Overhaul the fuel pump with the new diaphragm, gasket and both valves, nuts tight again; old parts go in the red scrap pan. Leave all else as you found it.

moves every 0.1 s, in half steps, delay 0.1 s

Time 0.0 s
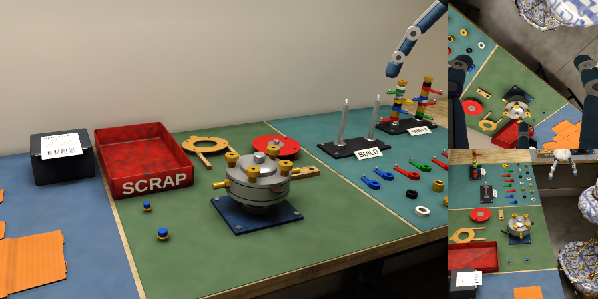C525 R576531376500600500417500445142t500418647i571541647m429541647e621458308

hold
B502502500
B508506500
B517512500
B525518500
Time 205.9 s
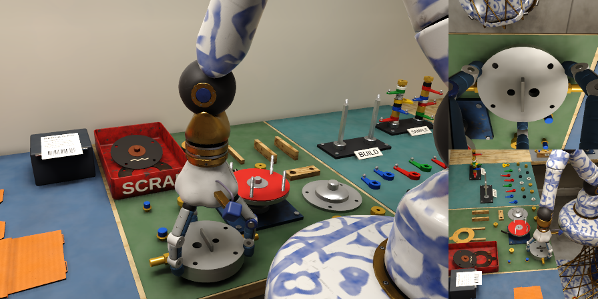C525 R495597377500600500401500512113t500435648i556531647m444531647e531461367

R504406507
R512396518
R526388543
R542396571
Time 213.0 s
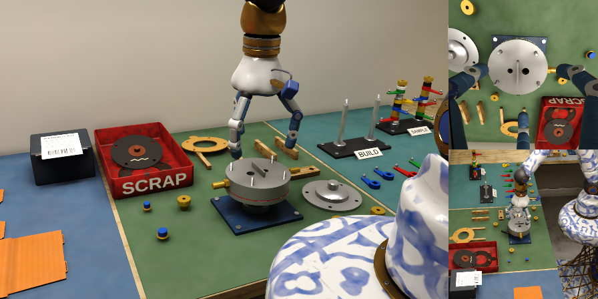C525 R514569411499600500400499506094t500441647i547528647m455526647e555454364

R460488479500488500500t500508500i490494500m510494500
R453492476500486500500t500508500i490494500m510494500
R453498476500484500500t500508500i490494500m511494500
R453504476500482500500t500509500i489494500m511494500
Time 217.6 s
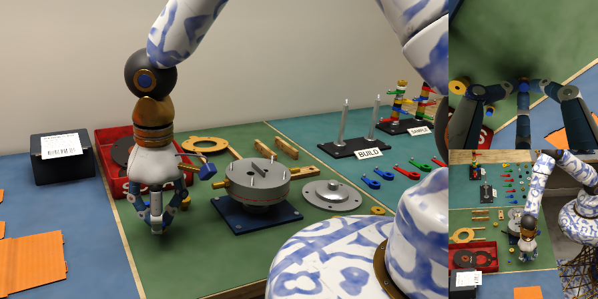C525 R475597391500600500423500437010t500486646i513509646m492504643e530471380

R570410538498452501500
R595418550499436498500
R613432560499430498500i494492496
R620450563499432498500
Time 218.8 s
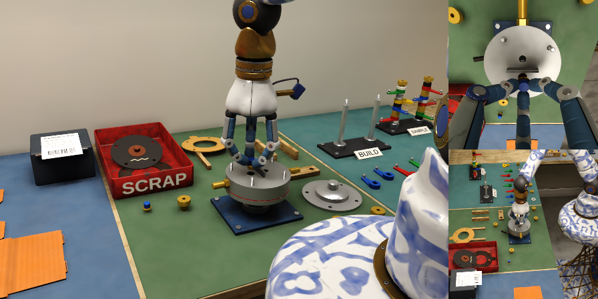C525 R513579411500600500488500401010t500485647i514508646m493504643e565462379

hold
R498502501
R499504503
R499506503
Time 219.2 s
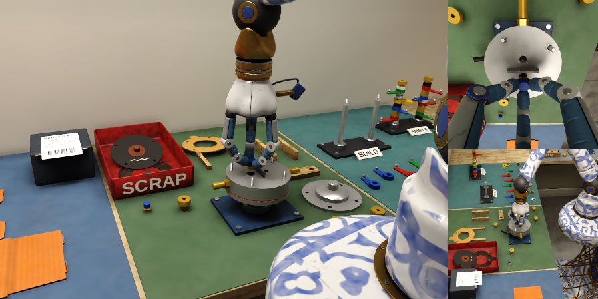C525 R513579411500600500488500401010t500485647i514508646m493504643e565462379

R501506502
R500508500
R500508500
R500508500
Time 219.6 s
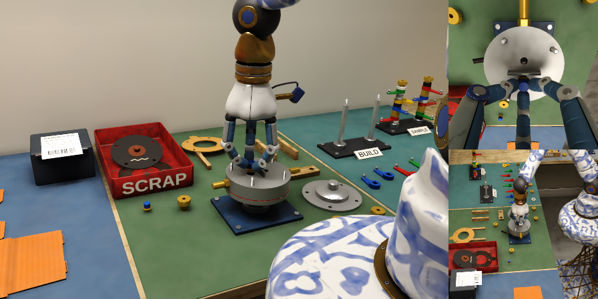C525 R513581412500600500488500401010t500485647i514508646m493504643e564463380

R500510500
R500510500m501500500
R500508500
hold
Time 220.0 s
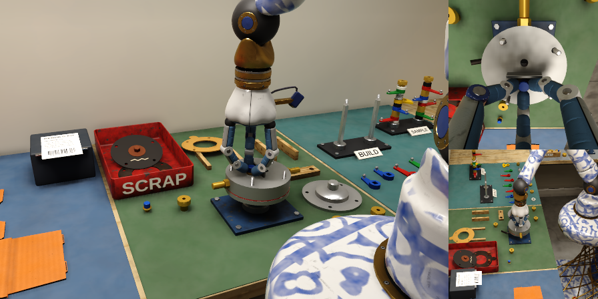C525 R513583412500600500488500401010t500485647i514508646m493504643e564464382

hold
Rt500504498i495494497
Rt500501499i498498499
Rt500499500i501500500m499500500
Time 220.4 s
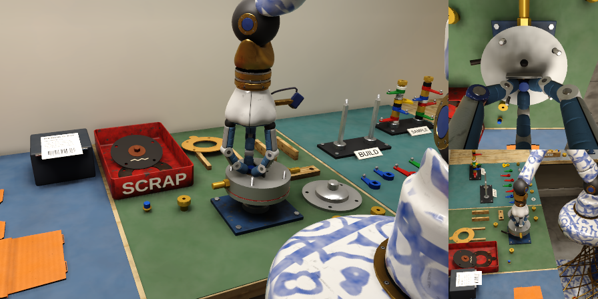C525 R513583412500600500488500401010t500485647i514508646m493505643e564464382

Rt500499500i501500500m499501500
Rt500498500i502501500m498501500
Rt500497500i502501500m497502500
Rt500497500i503501500
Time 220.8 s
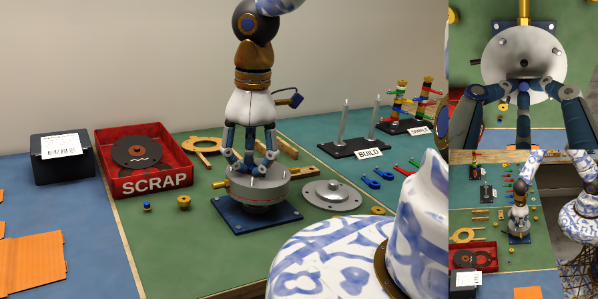C525 R513583412500600500488500401014t500483646i516510646m491505643e564464382

hold
R500496500t500498500
R500466500i503500500
R496436501501502502500
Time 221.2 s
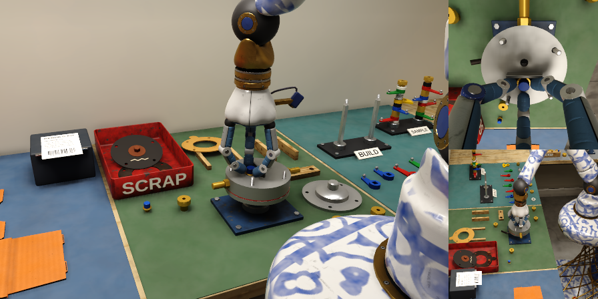C525 R513580412500600500488500401019t500480646i518510646m490507643e564463380

R461442499500514500500i499499500m497502501
R421470499500526500500m495502502
R384504502500542500500
R366530499500556500500i499500500m496502502
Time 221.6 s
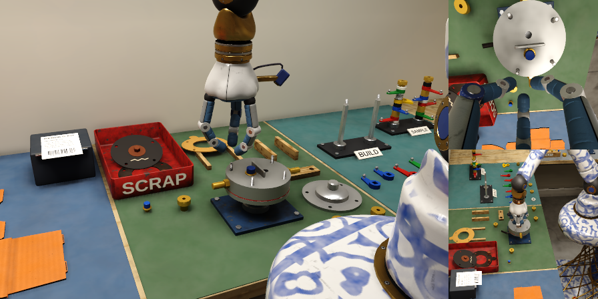C525 R497573412500600500469500405021t500480646i517509646m486508645e556463380

R363550499500562500500
R369562497501560502500m498501501
R392572499501548502500
R421574499501536502500
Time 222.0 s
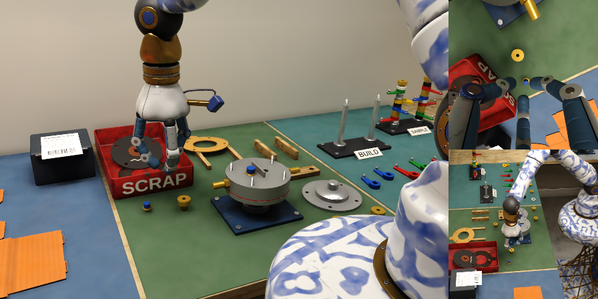C525 R470586411501600499433500426023t500480646i517510646m484509646e532476387

R457558500501520502500
R488536500e486524512
R501516502
hold
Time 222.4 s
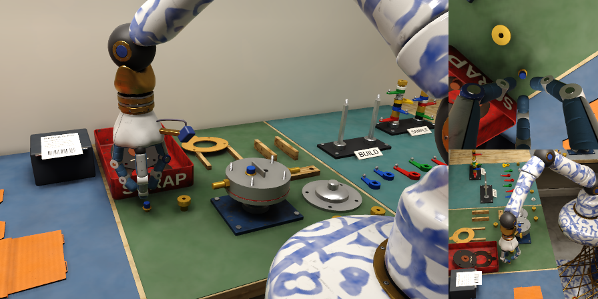C525 R465595411500600500427500432023t500480646i517510646m484509646e526483390

hold
hold
R500518500
R500534500
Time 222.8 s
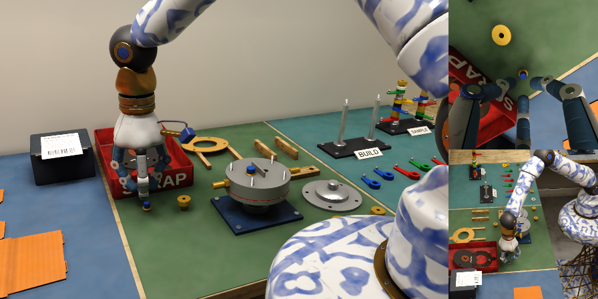C525 R465597411500600500427500432023t500480646i517510646m484509646e526484390

R498536501
R500528500
hold
R500504500
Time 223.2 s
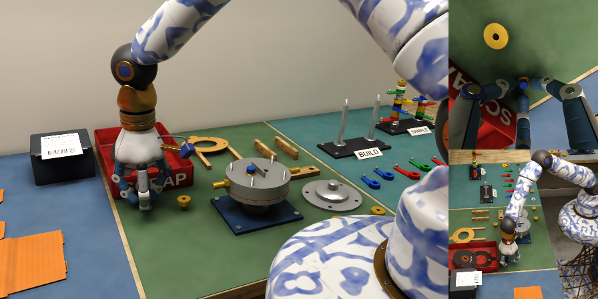C525 R465603411500600500427500432023t500480646i517510646m484509646e524487391

R500500500
hold
Rt500502500i498499500m502499500
Rt500504500i496498500m504498500
Rt500504500
Rt500504500i496498500m504498500
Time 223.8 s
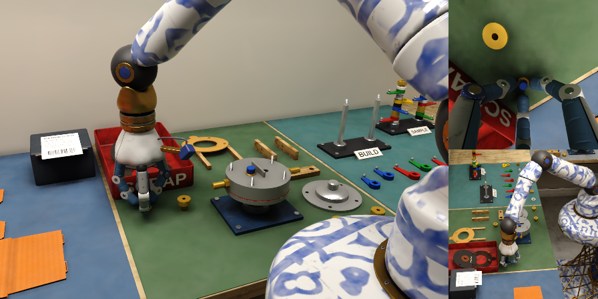C525 R465603411500600500427500432020t500482646i515509646m485509646e524487391

Rt500504500i496498500m504498500
Rt500504500i496498500m504498500
Rt500501500i499499500m500499500
Rt500503498i495496497m503498498
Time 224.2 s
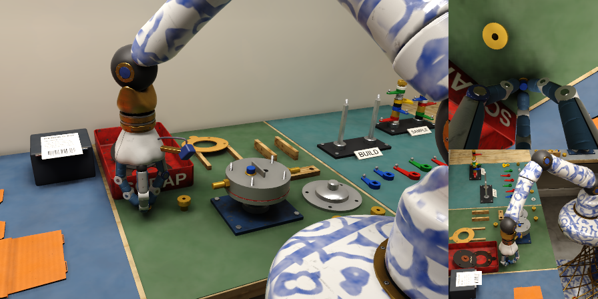C525 R465603411500600500427500432011t500486647i512508647m489506646e524487391

Rt500506497i492494495m506496496
Rt500506497
R500496500t500507497i493494496m505497497
R500482500i494493496
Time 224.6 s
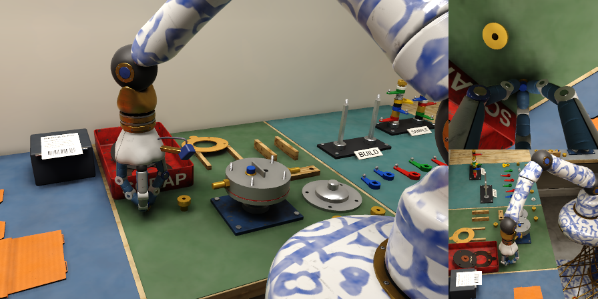C525 R465603411500600500427500432006t500487646i510508646m493504644e524487391

R500464500m503499499
R500438500t500504498i497494497m500500501
R504418499500506500500
R520420501500540500500i497493497m501499499
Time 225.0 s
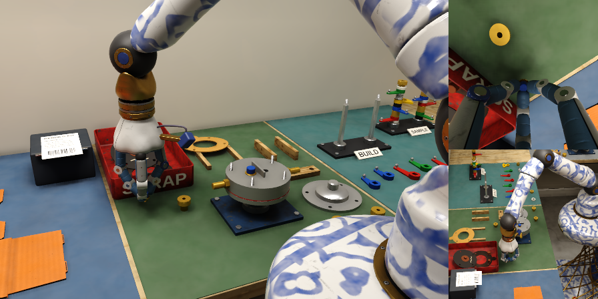C525 R464593411500600500427500432007t500487646i510508646m493504645e528480388

R540434503500578500500t500505498i496493497m502499498
R565446505500600500500t500506498i495492497m503498498
R590452506499610498500t500507497
R605462508499614498500i495492496
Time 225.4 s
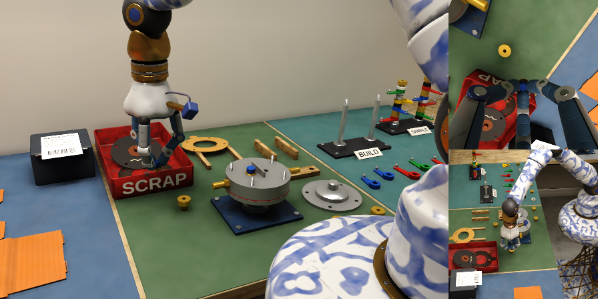C525 R475579412499600501401499485006t500486647i510507646m494503644e536466378

R610472507499614498500
R610478507500614500500
R613484508500616500500
R613492508497614499500
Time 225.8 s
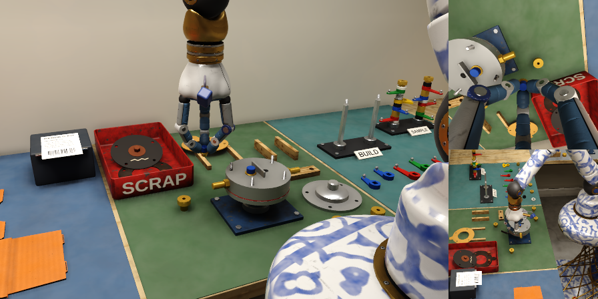C525 R499572414499600501424499565006t500487646i510507646m494503644e545457367

R607502507497612499500
R588518507499608498500
R565530505499594498500
R535530503499556498500e503506515
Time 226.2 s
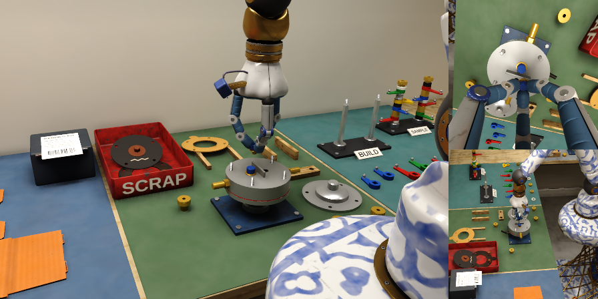C525 R520574415499600500496500600006t500487646i510507646m494503644e548455364

R512524500
R502514499
R497504499502498499500
hold
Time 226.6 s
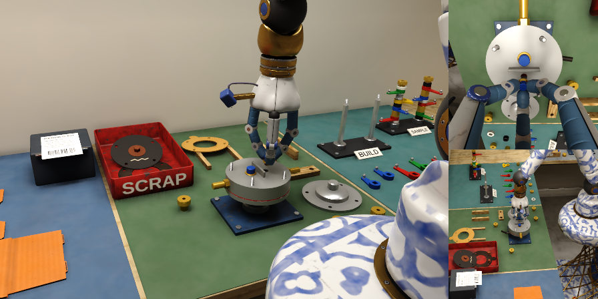C525 R523579416500600500512500599006t500487646i510507646m494503644e548455366

Ri495491496m501499499
R500500500
R500502500
R500506500
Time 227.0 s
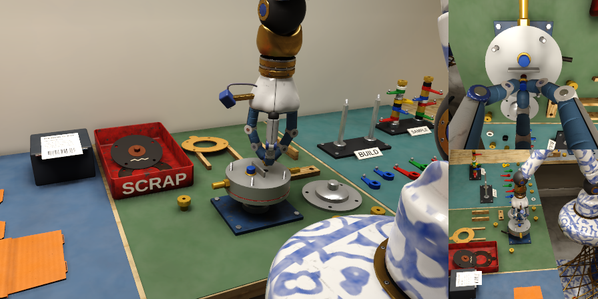C525 R523579416500600501512499599006t500487646i511507646m494503644e548455366

R498506501
R497506499
R497508499
R500510500
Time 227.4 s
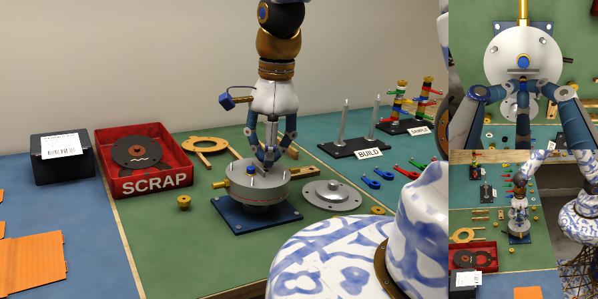C525 R523580415500600500512500599006t500487646i511507646m494503644e547456368

R500508500
R500508500
R500508500
R500508500
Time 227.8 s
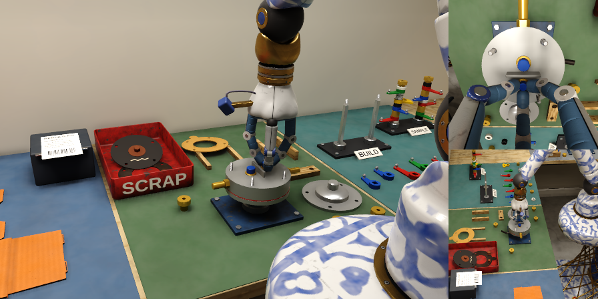C525 R522582416500600500512500599006t500487646i511507646m494503644e547457369

R500506500
hold
hold
Rt500505498i496494498m501499500
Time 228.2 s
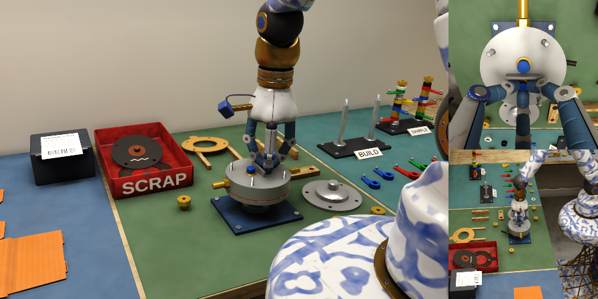C525 R522583416500600500512500599006t500487646i511507646m494503644e547457369

Rt500502499i499498499m501500500
Rt500499500i501500500m499500500
Rt500499500i501500500m499501500
Rt500498500i502500500m498501500
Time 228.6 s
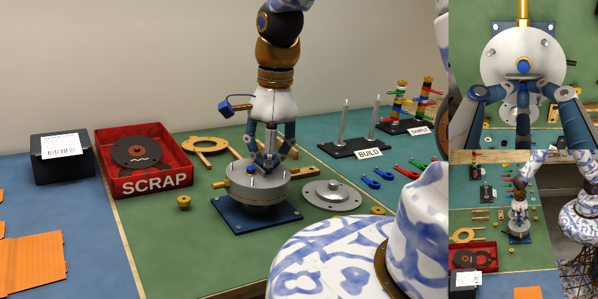C525 R522583416500600500512500599007t500486647i511508646m493504644e547457369

Rt500497500i502501500m497501500
Rt500496500i504501500m497502500
Rt500496500i504501500
Ri504501500
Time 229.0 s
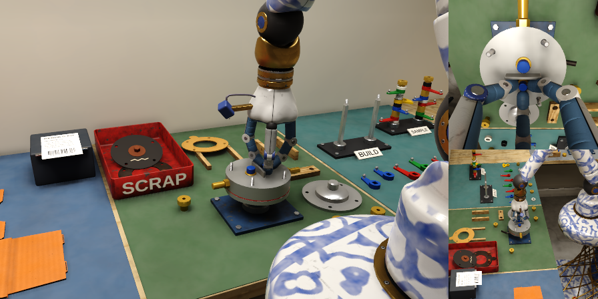C525 R522583416500600500512500599013t500483646i513509646m491505644e547457369

Ri503501500
R500498500t500498500i503501500
R500486500
R500474500
